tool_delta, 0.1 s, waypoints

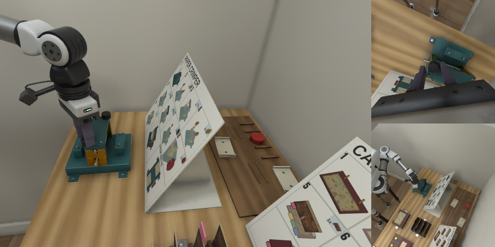R -227 355 427, 0 100 -1, -70 1 71, 36. Base. Camera 480, 4 57 82, 100 -7 0

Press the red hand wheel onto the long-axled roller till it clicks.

R493493460500500500503 B500500500
